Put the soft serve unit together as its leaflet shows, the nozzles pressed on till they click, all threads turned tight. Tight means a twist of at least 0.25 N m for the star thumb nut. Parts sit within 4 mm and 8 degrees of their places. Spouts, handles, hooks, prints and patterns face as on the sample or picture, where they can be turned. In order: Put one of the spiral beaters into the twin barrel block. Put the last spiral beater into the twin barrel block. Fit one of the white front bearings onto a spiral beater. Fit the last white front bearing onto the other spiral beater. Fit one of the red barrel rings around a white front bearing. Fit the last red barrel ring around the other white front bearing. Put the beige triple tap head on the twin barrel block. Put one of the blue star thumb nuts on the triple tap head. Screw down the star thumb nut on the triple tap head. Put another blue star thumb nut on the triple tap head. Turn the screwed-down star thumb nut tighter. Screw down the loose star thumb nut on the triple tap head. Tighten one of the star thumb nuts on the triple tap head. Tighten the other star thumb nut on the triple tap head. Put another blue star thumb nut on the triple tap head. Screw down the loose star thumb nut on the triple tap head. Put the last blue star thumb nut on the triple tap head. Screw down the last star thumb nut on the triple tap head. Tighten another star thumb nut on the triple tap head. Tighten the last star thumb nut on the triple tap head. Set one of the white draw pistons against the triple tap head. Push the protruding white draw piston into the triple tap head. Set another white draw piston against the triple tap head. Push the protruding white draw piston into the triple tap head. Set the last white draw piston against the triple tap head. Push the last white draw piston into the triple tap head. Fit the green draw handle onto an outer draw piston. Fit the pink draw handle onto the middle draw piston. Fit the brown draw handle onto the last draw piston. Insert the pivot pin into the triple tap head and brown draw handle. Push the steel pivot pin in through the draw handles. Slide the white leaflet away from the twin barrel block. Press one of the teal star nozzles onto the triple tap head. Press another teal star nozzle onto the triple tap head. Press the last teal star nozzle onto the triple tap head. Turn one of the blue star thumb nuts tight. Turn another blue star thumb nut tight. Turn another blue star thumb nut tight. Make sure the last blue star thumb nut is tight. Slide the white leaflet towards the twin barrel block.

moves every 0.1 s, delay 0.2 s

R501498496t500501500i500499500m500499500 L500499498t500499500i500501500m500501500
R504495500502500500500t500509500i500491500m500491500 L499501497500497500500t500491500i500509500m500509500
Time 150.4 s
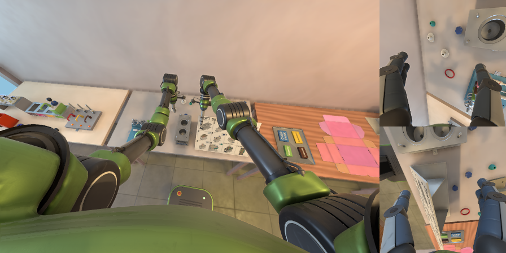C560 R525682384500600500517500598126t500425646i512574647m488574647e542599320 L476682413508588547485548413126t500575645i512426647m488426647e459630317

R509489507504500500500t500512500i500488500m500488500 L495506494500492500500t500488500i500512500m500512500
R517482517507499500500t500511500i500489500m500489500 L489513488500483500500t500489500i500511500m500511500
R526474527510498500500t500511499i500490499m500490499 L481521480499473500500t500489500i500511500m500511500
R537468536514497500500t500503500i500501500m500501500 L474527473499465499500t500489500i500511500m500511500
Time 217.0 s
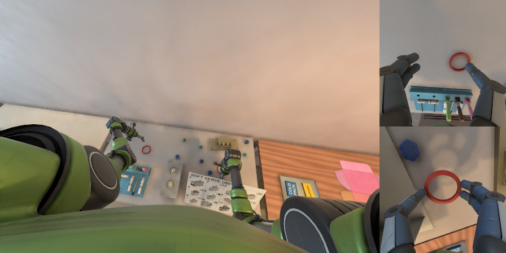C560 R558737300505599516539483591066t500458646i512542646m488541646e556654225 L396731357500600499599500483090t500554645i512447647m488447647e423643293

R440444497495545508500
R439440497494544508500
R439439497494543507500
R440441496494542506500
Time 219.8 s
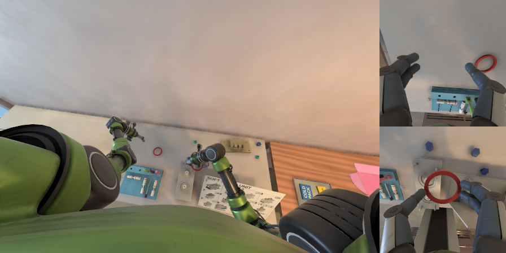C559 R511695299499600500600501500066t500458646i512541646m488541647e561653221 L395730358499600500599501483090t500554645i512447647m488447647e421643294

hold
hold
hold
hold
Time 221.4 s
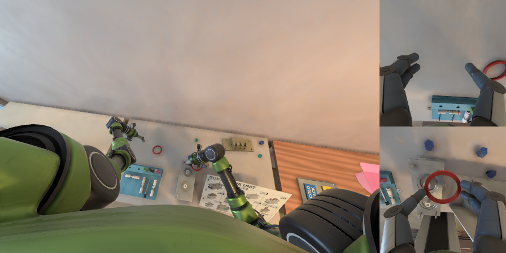C560 R512696299500600500600500500066t500458646i512541646m488541647e564652220 L396731357500600499599500483090t500554645i512447647m488447647e423642294

hold
hold
hold
R495504496
R488509491
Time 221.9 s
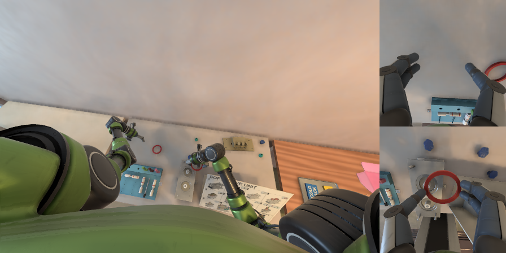C560 R512695299499600500600501500066t500458646i512541646m488541647e563653220 L396730357500600500599500483090t500554645i512447647m488447647e423643293

R475518482
R465525476
R464530478
R470531485
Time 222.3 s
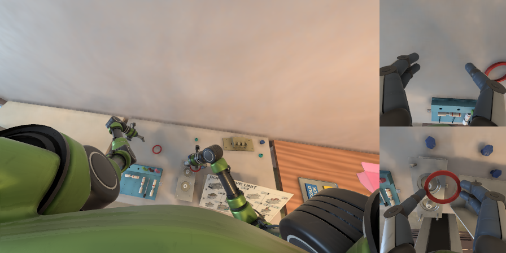C560 R509698297500600500600500500066t500458646i512541646m488541647e565653220 L396730357500600499599500483090t500554645i512447647m488447647e423643293

R481528494
R491523499
R497516501
R500510501 L501499499
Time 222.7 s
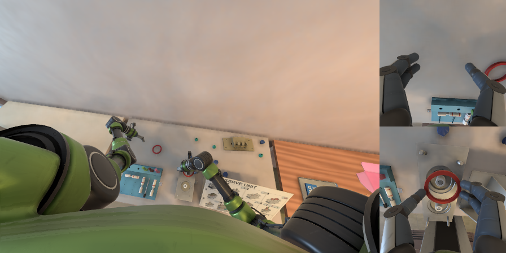C560 R498707292500600500600500500066t500458646i512541646m488541647e567653222 L396730357500600499599500483090t500554645i512447647m488447647e423643293

R501504500
hold
hold
hold
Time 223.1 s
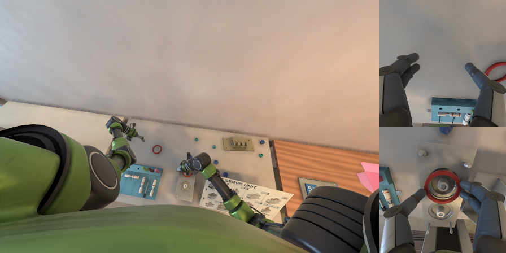C560 R497712292500600500600500500066t500458646i512541646m488541647e566654223 L396730357500600499599500483090t500554645i512447647m488447647e423643293

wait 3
R501504499500500499500
R501508498
R501511498
R501512499
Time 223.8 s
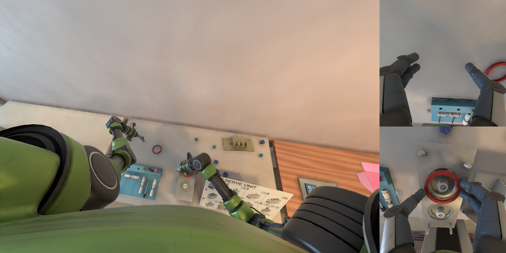C560 R498712292500600500600500500066t500458646i512541646m488541647e567654223 L396730357500600499599500483090t500554645i512447647m488447647e423643293

hold
hold
R500501499
hold
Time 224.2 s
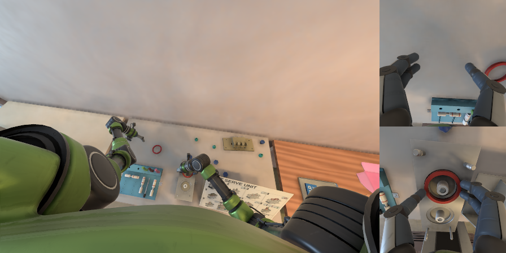C560 R498716292500600500600500500066t500458646i512541646m488541647e566654223 L396730357500600499599500483090t500554645i512447647m488447647e423643293

hold
Rt500503500i500498500m500498500
R501499499t500499500i500499500m500499500
Rt500498500i500502500m500502500
R501498499t500497500i500503500m500503500
R501496499t500496500i500504500m500504500
R501494499t500495500i500505500m500505500
R501492499
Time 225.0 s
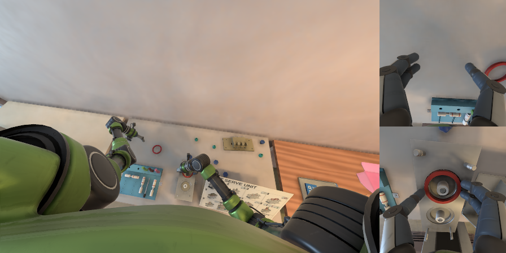C560 R498716292500600500600500500069t500456646i512543647m488542647e566654223 L396730357500600499599500483090t500554645i512447647m488447647e423643293

R501491499t500504500i500495500m500495500
R500492499t500512500i500488500m500488500
R500494499
R500497499t500501500i500499500m500499500
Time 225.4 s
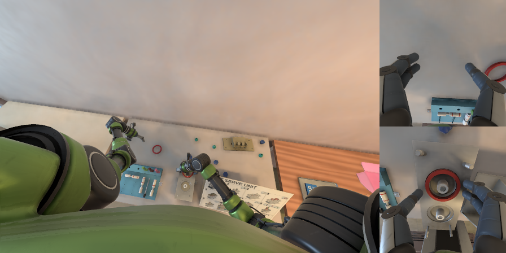C560 R498713292500600500600500500077t500452646i512546647m488546647e566654223 L396730357500600499599500483090t500554645i512447647m488447647e423643293

R501499499t500510498i500492499m500492499
R501502499t500504500i500497500m500497500
R501504498t500511498i500491499m500491499
R501507498t500522494i500482496m500482496
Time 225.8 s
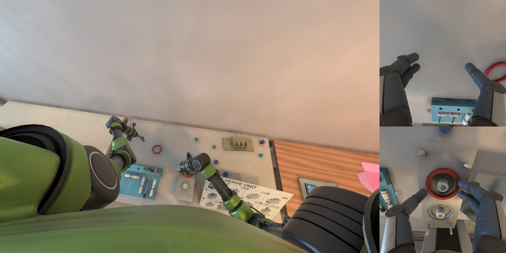C560 R497712292500600500600500500059t500461646i512537647m488537647e566654223 L396730357500600499599500483090t500554645i512447647m488447647e423643293

R501508498t500499500i500500501m500501500
R501509499i500504501m500504501
R501508499
R501506499m500506501
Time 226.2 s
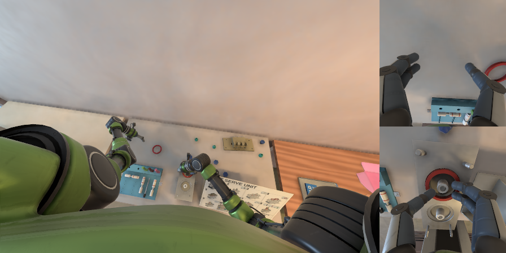C560 R498714292500600500600500500027t500479642i512524645m488523644e566654223 L396730357500600499599500483090t500554645i512447647m488447647e423643293

Rt500495501i500506501m500505501
Ri500506501m500506501
R502505499t500494502i500507501
Rt500494502i500508501m500507502
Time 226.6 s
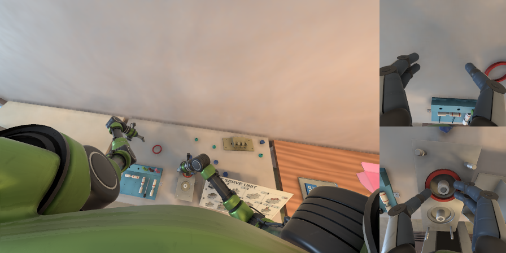C559 R497715293500600500600500500043t500469644i512529646m488530646e566654223 L396730358500600500599500483090t500554645i512447647m488447647e423643294

Rt500496501i500508501m500507502
R503501499t500500499i500509501m500507502 L502499500500502500500
R503495499t500501499m500507502 L504499500500506500500
R508489498t500494500i500518501m500517502 L506499501500514500500
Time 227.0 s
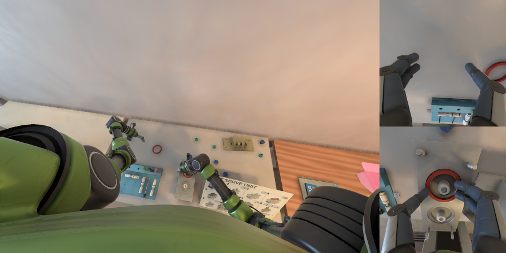C559 R497715293501600500600499500049t500464646i512530646m488531646e566654224 L396730358500600500599500483090t500554645i512447647m488447647e423643294

R515484497500502501500t500485500i500523499m500526499 L508500502500524501500
R530479500t500477500i500522500m500524499 L510501503500533501500
R547476505500503501500t500473500i500522500m500522499 L511503503500539500500
R561475515t500479500 L512504504500543500500
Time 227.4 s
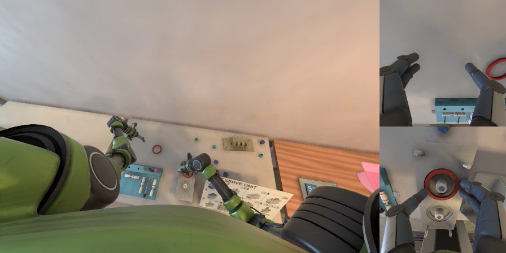C560 R499713292500600500600500499069t500459646i512545647m488545648e567653222 L397731358500600499596500471090t500554645i512447647m488447647e423642295

R569476524 L512504504501544500500
R572483531501501500500 L514504503501545500500
R572493532501501499500 L514504503500545501500
R563501527 L516504501500545501500
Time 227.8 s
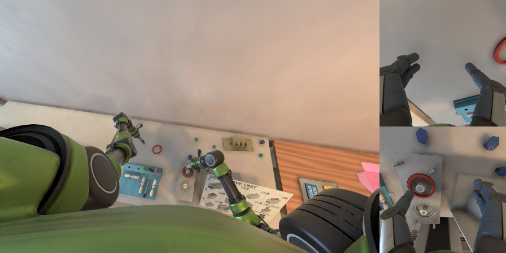C560 R515705296499600500600501497117t500432646i512567647m488567647e565652215 L400732360500600500573500432090t500554645i512447647m488447647e424638302

R549505520 L517502500500545501500
R532505513500500498500 L519501497500545501500
L521500494500545501500
L523499491499545501500
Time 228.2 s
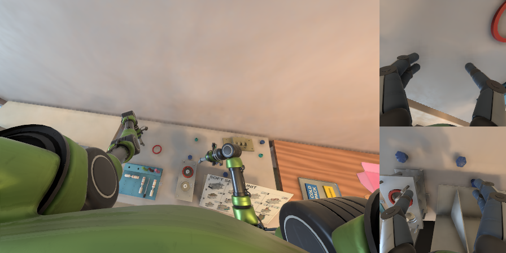C560 R536704305499600500600501496119t500431646i512568647m488567647e558653217 L405734360500600501532501405090t500554645i512447647m488447647e428638305

R503500500 L524497489499545501500
L526496487499545500500
L527496484499545500500
L528495482499545500500
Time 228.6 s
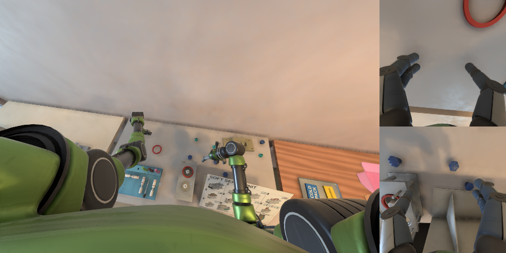C560 R540705307500600500600500496119t500431646i512568647m488567647e557654219 L412734359499600501482501402090t500554645i512447647m488447647e436643299

L529495480499545501500
L529494479499545501500
L528495478499544500500
L526496478500544500500
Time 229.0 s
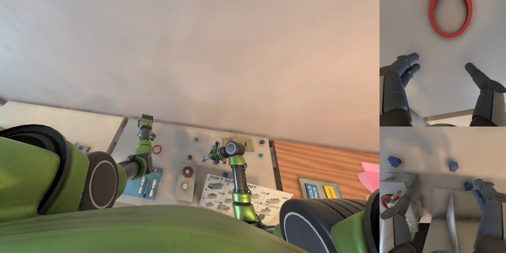C560 R540705307501600500600499496119t500431646i512568647m488567647e557654220 L420732354500600500437500422090t500554645i512447647m488447647e443650286

L524497478500545499500
L522498479500545500500
L519499482500545500500
L515500485500544500500
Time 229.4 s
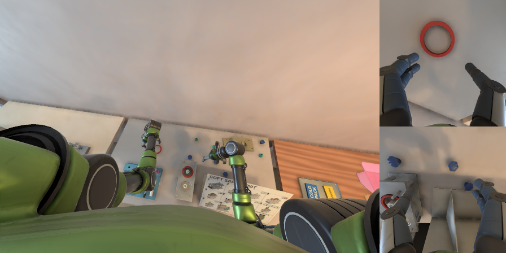C560 R540705307501600500600499496119t500431646i512568647m488567647e556654220 L429731347500600500408500462090t500554645i512447647m488447647e448654270

L511501488501542500500
L507502492501535500500
L504503495501525500500
L502503497500516500500
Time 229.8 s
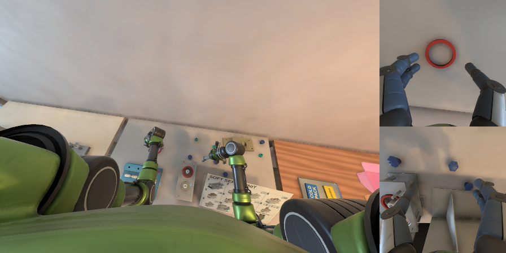C560 R540705307501600500600499496119t500431646i512568647m488567647e557654220 L434731342500600499401500510090t500554645i512447647m488447647e448655257

hold
L500501499500504500500
hold
hold
